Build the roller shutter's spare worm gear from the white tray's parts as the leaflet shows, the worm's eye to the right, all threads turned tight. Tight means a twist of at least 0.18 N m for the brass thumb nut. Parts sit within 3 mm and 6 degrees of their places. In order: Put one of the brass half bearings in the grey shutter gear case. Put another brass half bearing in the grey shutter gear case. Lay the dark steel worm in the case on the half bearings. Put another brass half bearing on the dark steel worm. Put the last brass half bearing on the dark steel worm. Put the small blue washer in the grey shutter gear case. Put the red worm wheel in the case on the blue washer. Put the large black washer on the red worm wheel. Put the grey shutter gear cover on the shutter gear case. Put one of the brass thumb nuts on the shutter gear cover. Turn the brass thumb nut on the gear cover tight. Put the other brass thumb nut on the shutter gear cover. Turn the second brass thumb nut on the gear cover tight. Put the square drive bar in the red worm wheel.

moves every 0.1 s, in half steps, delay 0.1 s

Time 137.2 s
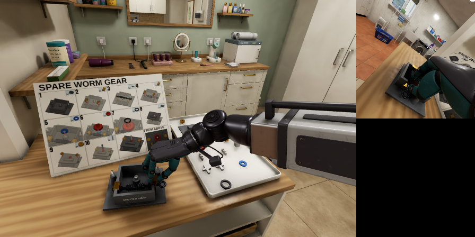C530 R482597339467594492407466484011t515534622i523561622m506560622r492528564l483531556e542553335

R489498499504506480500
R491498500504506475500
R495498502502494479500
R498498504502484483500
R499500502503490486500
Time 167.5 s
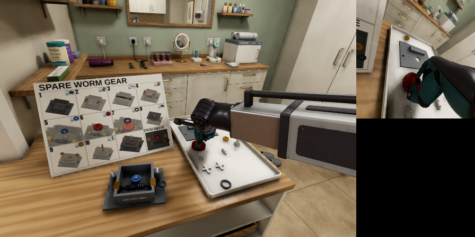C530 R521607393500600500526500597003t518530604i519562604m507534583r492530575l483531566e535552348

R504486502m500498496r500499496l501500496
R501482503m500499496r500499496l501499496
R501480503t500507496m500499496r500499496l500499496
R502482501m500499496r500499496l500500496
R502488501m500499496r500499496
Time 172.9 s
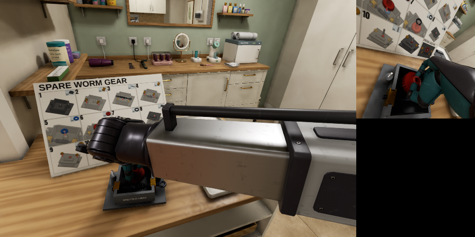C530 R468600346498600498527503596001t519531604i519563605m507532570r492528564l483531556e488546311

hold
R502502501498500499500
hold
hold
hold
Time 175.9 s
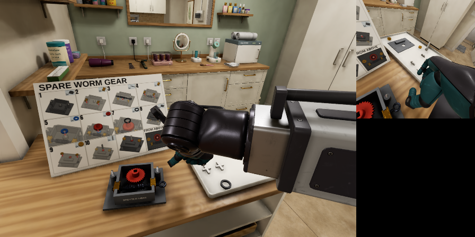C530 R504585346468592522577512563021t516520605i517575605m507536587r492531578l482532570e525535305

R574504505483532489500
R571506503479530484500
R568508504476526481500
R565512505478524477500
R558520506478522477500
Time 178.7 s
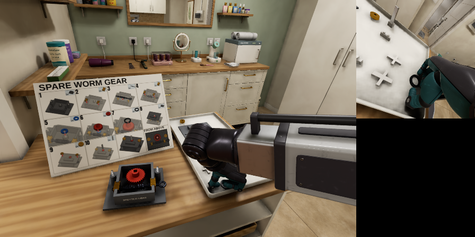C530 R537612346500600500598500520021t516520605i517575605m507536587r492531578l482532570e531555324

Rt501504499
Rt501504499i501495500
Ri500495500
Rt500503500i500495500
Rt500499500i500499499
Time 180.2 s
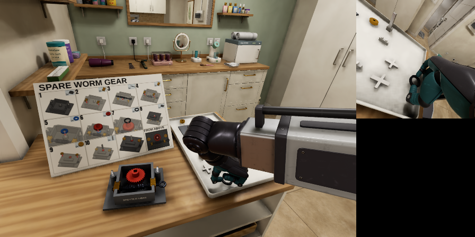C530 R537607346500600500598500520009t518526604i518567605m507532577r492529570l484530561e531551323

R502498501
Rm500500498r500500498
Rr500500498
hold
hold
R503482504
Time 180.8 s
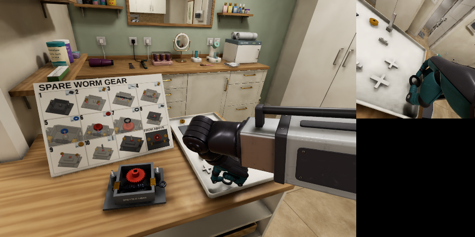C530 R537607346500600500598500520009t518526605i518567605m507532574r492529568l483531560e531551323

R501460503
R499436502501498503500
R493420501503496504500
R473426499509488509500
R451442499517482516500
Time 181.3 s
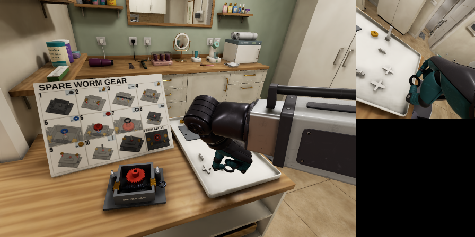C530 R536594346499600501598501522009t518526605i518567605m507532574r492529568l483531560e531540322

R442460499521478520500
R440474498523476521500
R440484498521474520500
R437488499519472519500
R432492500518470514500
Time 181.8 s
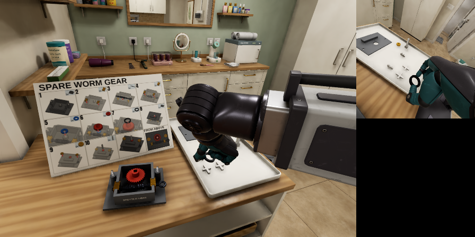C530 R519583346479596517589511544009t518526605i518567605m507532574r492529568l483531560e529531311

R428494500515468510500
R423496500513466505500
R420498501512464499500
R419502500507464495500
R420504501503466490500
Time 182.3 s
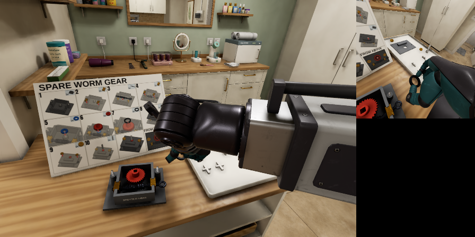C530 R497582345470593521571507570009t518526605i518567605m507532574r492529568l483531560e521533304

R426506504498468483500
R430510504493472478500
R436512502490474477500
R440514502489476474500
R442518503489480474500
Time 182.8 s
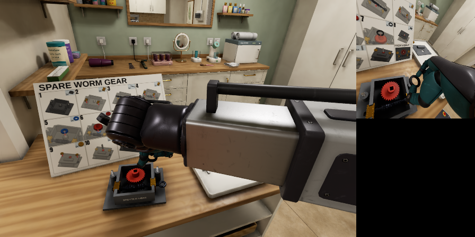C530 R478585345484598509550500587009t518526605i518567605m507532574r492529568l483531560e502534306

R444526504486482475500
R455534503487484477500
R467540503491486484500
R483536502496492491500
R495526502
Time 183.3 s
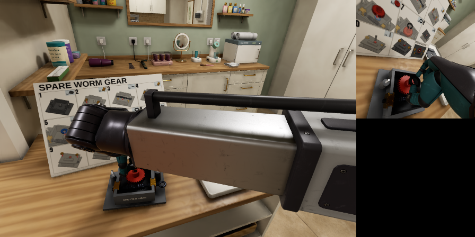C530 R467593345504600499537500593009t518526605i518567605m507532574r492529568l483531560e483540310

R499512502
R501502503499500502500
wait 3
R502500501
Rt498503499r499501498
hold
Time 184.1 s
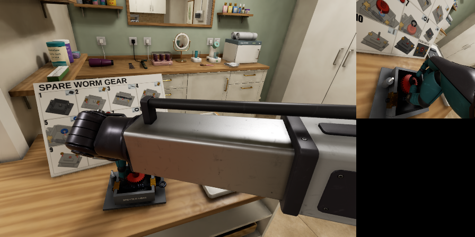C530 R466596345505600498536500593009t518526605i518567605m507532574r492529568l483531560e481543311

hold
R505502503499500497500
R506506506
R506508506
R506508506
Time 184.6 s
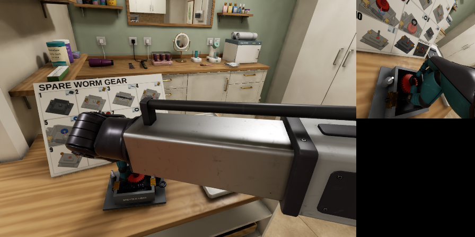C530 R466597345506600498536500593009t516526605i518567605m507532574r492530567l483531560e481544311

R507504504
R508502502501500503500
R506502501502500508500
R506502501503500511500
R504502502503500511500
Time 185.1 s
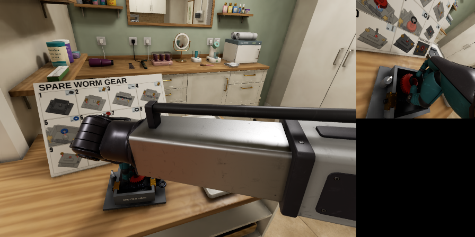C530 R467599345503600499536500593009t516526605i518567605m507532574r492530568l483531560e483545311

R502504501503500511500
R502504501502500508500t501503498i501494497r500500498
R502502501502500505500
R501502503
R501502503
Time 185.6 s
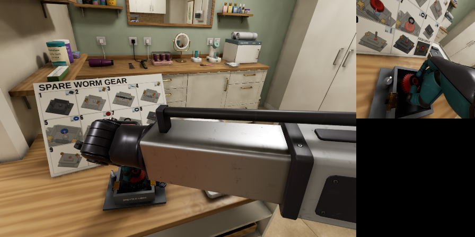C530 R467600346495600502536500593009t517526605i518567605m507532574r492529567l483531560e487546310

hold
R502500501
hold
hold
R502504501
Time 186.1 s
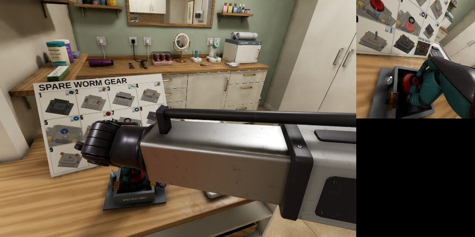C530 R467600346495600502536500593009t517526605i518567605m507532574r492529567l483531560e487546310

R502510501t500502499i501496498
R502512501t500501500i500499500r500500499l501500500
R502508501t500499500i500501500r500500501l500500501
Rr499500500l500500501
R501500503t500498500i500501500r500500499l500500501
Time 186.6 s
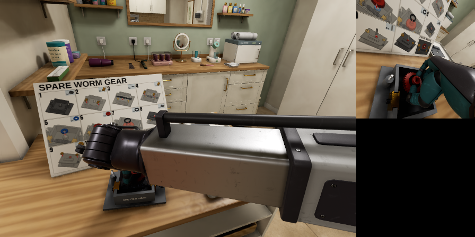C530 R467602345495600502536500593009t517526605i518567605m507532574r492529567l483531560e487548310

Rt500497500i500503500m500501503r500500502l500500502
Rt499495501i499507500m500502508r500500505
Ri499507500m500503509r500501507l500500506
Rm499503508r499502507l500500506
R504498502t500499500m499502505l500501507
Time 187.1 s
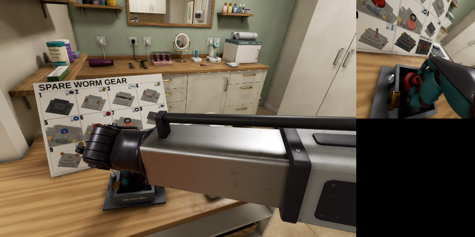C530 R467603346495600502536500593016t517522605i517572605m507534579r492529571l482531562e487549310

R502490501m500501504r500501503l500501505
R502480501l500501502
R502472501l500501502
R501466503
R503456504
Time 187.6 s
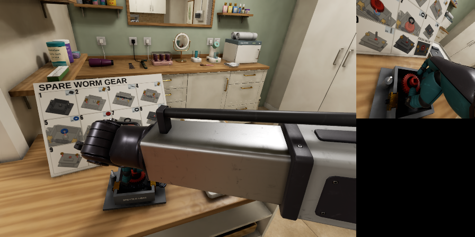C530 R467599345495600502536500593021t517520606i517576605m507536587r492531578l482532569e487545310

R504450502
R502458501l500500501
R502472501
R501486503
hold
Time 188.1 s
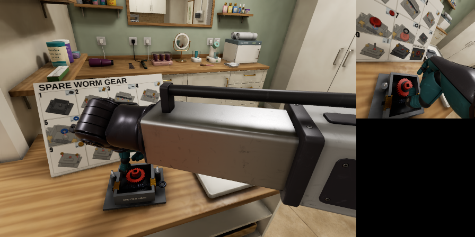C530 R467588345495600502536500593021t517520606i517576605m507536587r492531578l482532570e487536310

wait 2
Rt500499501i500501502m499501501
Rt501496505i500507509m499506511
Rt502486513i502518514m498522527
Rt499477514i504524511m499552534
Rt496475511i506519505m501559525
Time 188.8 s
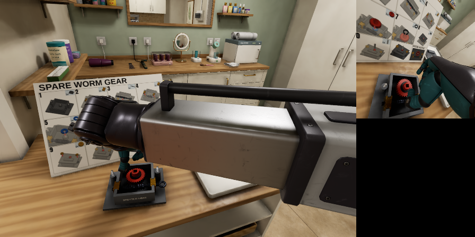C530 R467588346495600502536500593032t518516611i517583614m505542598r492531578l482532570e487536310

Rt498483504i505510500m502547510
Ri503503500m502525500
Rt500497500i502502500
Rm500503500
R504496505t499503500i501499500m500497500
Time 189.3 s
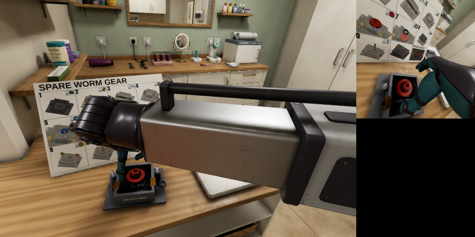C530 R467588346495600502536500593093t516491622i523603619m507604623r492531578l482532570e487536310

R510486512501496503500t500507500i500495501m500493500
R518476525503494506500t500510500i500492502m500490500
R536474546510492512500t500511500i500491503m500489500
R549478565516488517500t500512500i500490503m500489500
R556482575521486520500t500512500i500490502m500488500
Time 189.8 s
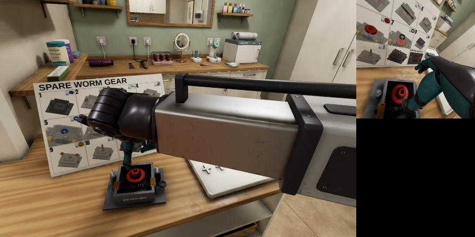C530 R470585350492600503533499594084t515498622i524598621m507597623r492531578l482532570e494534313

R556486577523484521500t500510500i500489501m500488500
R560490579526480519500t500507500i500489500m500488500
R562492583527480512500t500505500i500489500m500489500
R563496586524478506500t500505500i500489500m500495500
R561498589522478498500t500505500i500495500m500495500
